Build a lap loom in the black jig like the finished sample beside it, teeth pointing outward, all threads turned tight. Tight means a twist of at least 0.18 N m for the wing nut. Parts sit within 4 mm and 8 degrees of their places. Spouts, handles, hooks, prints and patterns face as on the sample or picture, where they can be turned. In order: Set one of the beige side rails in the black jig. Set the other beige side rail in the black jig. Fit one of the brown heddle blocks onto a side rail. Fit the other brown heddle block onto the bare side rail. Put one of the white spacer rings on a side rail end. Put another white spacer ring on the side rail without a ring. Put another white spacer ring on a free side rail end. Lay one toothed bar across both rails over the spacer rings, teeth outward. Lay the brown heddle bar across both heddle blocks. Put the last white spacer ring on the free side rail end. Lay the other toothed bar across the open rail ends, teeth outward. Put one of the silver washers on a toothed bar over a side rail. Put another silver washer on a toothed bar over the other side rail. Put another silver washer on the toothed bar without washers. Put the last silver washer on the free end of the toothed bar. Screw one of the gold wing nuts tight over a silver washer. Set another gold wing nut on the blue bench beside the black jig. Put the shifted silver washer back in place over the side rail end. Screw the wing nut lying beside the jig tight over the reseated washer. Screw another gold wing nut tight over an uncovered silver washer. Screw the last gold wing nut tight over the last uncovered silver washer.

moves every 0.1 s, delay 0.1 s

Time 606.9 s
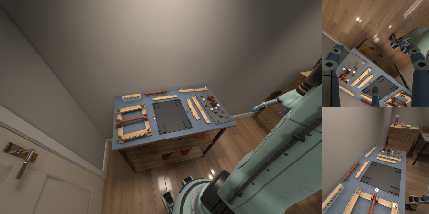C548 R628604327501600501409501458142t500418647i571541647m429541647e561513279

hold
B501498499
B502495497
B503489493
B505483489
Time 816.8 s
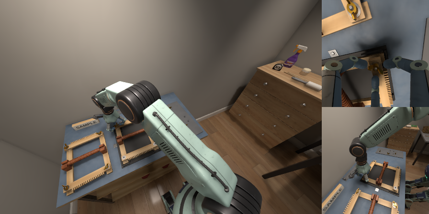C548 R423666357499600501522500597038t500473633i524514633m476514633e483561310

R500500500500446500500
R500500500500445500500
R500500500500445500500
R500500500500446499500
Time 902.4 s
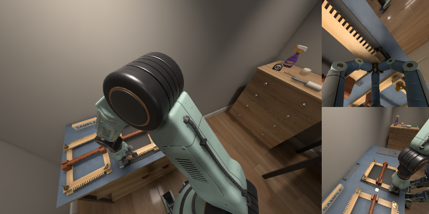C548 R447666305499600500427499432014t500484633i514507633m488507633e494532287

R499500500500503500500t500505496i491495494m510494494
R499500500500507500500t500510492i484491488m517490487
R500500500500511500500t500514490i482490485m519489483
R500499500500520500500t500511492i487496491m516491487
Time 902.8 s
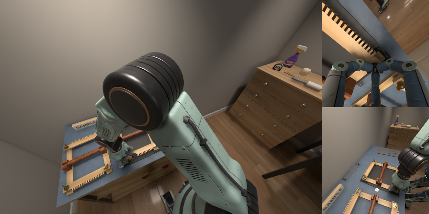C548 R447666305499600500423499436010t500486632i511504631m489507632e494532287

R500499500500529500500t500511492i485496490m518489485
R500500500500539500500t500509494i486498492m515490487
R500500500500546500500t500509493
R500500500500550500500i486499491m515489486
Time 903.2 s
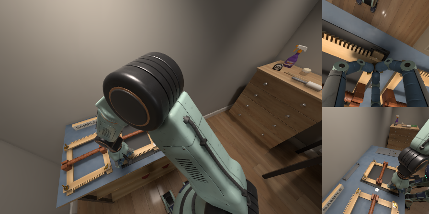C548 R447666305499600500404499473009t500488632i511503631m489507632e494532287

R500500500500549500500
R500500500500544500500
R500499500500539500500
R500499500500537500500i485500492m515488486
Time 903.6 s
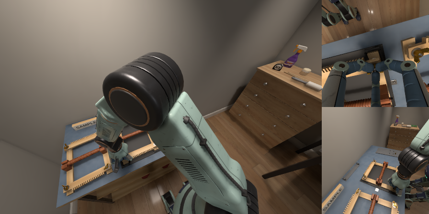C548 R447666305499600501409499541009t500488631i511503631m489507632e494532287

R500500500500536500500
R501500500500535500500
R501499500499535500500t500510492i483500489m517486483
R500500500499536500500t500509493i483501490m516486484
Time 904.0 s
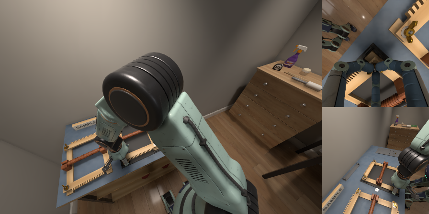C548 R447666305499600501443499582009t500488631i511503631m490508633e494532287

R500500500500536500500t500510492i481500488m517485481
R500500500500536500500t500512491i479499486m519483479
R500500500500535500500i478499485m520483477
R500500500500536500500m520482477
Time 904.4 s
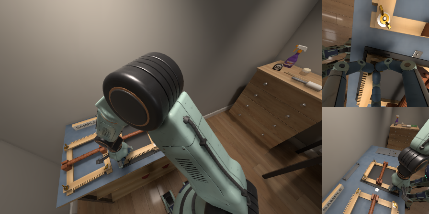C548 R447666305499600500492500600009t500488631i512502631m490509633e494532287

R500500500500536500500
R500500500500536500500i478500485m520481476
R500500500500536500500
R501500500500536500500
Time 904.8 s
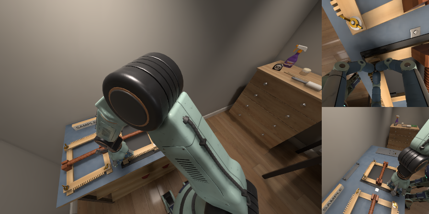C548 R447666305499600501543500590009t500489631i512502631m490509633e493532287

R501500500500534500500
R500500499500523501500i477502485m520480475
R500500499500512501500i476504485m518479476
Ri475506485m517478477
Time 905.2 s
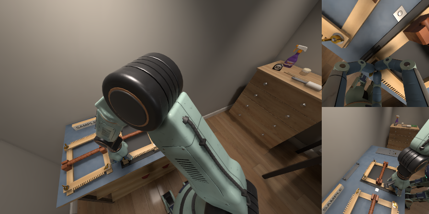C548 R447666305500600501578500563009t500489631i513500631m491511632e493532287

hold
hold
Rt500505496i487501493m511488489
Rt500499500i499500500m501500500
Rt500498500i502501500m498501500
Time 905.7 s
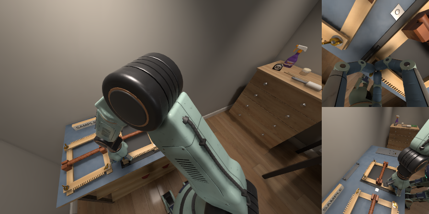C548 R447666305500600501580500560009t500490631i513500631m491511632e493532287

Rt500495500i504503500m496502500
Rt500489501i509508501m489504500
Rt500486501i512514501m486504500
Rt500489502i513515502m489502500
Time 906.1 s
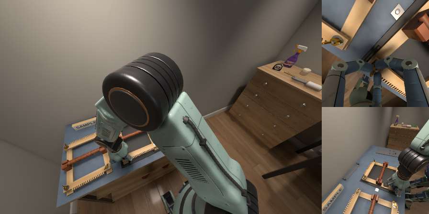C548 R447666304499600501580500560018t500484631i517500630m487513632e494532287

Ri510514501m494500500
Ri502508501
Rt500499500i497501500
Ri495498500
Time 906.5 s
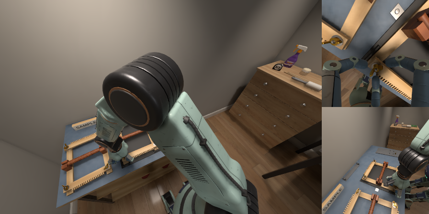C548 R447666304499600501580500560042t500473633i529516632m477514632e494532287

Ri496497500
hold
hold
R500500500500492500500
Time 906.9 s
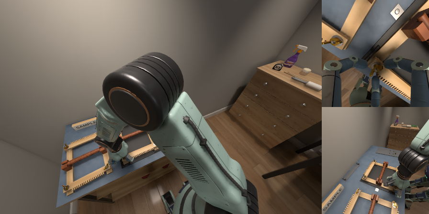C548 R447666305499600501580500560039t500473632i524514632m477514632e494532287

R500500500500483500500
R500500500500474500500
R500500500500466500500
R500500500500463500500
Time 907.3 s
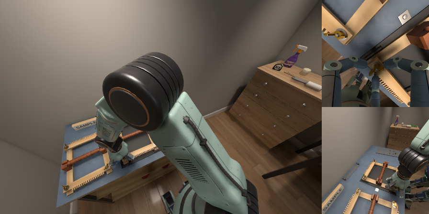C548 R447666305499600501564500577038t500473632i524514632m477514632e494532287

R500500500500464500500
R500500501500478500500
R500500501500492500500
R500500500
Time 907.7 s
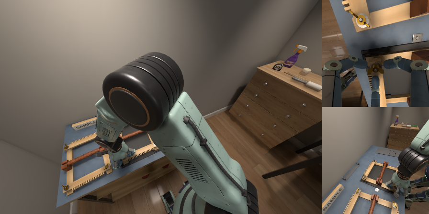C548 R447666305499600501523500597038t500473632i524514632m477514632e494532287

hold
Rt500504500i496498500m504497500
R500500500500503500500
R500499500500505500500t500504500m504497500
R500499500500507500500t500503500i496498500m504497500
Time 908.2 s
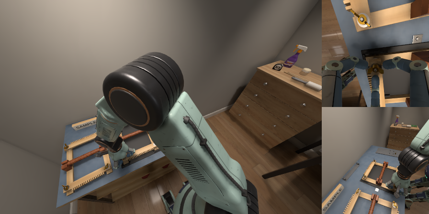C548 R447666305499600501524500597033t500476632i521512632m479512632e494532287

R500500500500507500500t500503500i496498500m504498500
Rt500503500i496498500m504498500
R501500501t500503500i496498500m504498500
R501500501500501500500t500504500i496498500m504498500
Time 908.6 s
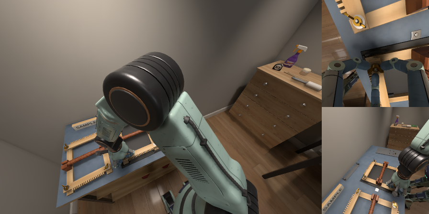C548 R447666305499600501532500595024t500479632i517510632m484509633e494532287

R500500500t500504500i496498500m504498500
Rt500504500i496498500m504497500
Rt500504500i495497500m504497500
R501500500500501500500t500504500m500499500
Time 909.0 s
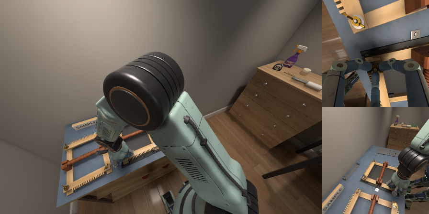C548 R447666305499600501532500595015t500484633i514508633m488507633e494532287

Rt500504500i495498499m500500499
R500500500500502500500t500499500i494498499
R500500500500503500500i494498499
R501500500499506500500i494498499
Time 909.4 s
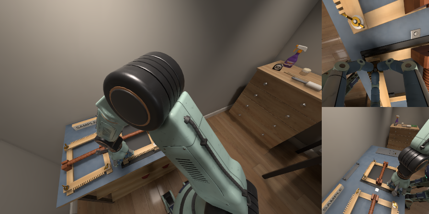C548 R447666305499600501534500594011t500487633i512505634m488507633e494532287

R501500500499511500500i493498499
R501501500500519500500t500501500i496500498
R501501499500526499500t500504498i492498495m505497497
R502501499500530499500
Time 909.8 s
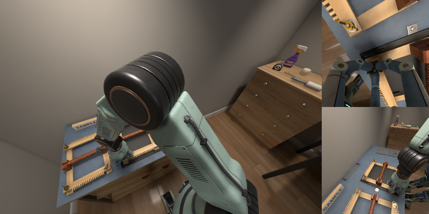C548 R447666305499600500549500587011t500485633i511503635m487507633e494532287

R502501499500530500500t500504498i492500495
R501500499500530500500t500502499
R501500499500531500500t500502499i490503496m505495497
R501500499500530500500t500502499i489504495m506493496
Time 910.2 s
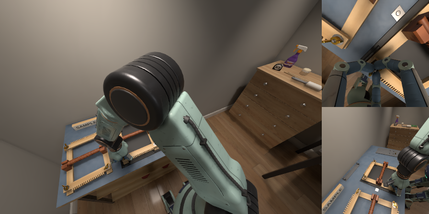C548 R447666305499600500581500558009t500489631i512498633m489509632e494532287

R502500499500528500500t500502498i488504494m506493495
R502501499500520500500t500503498i487504494m507491494
R502501499501511500500
R502500499501505500500t500503498i486506494m507489494
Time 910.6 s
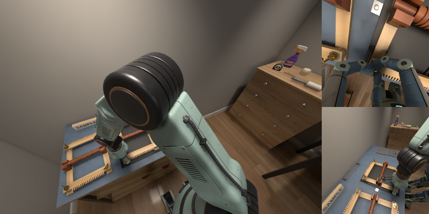C548 R447666305500600500597500524011t500490630i513494632m490512632e494532287

Rt500504497i485506493m508489493
Ri484506493m508488493
R502500499500501501500t500505497i484506492m509488492
Ri483506492m510487491
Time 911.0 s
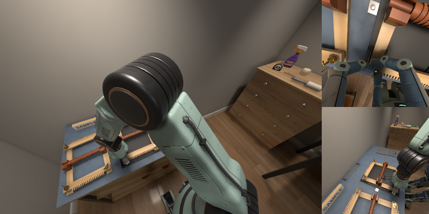C548 R447666305500600500598500521011t500490630i512493631m490512632e494532287

Rt500506496i482506491
Rt500505497i487501493m509491493
Rt500501499i496501498m503496498
Rt500499500i501501500m499500500
Rt500497500i503502500m497502500
Rt500495500i504504500m495503500
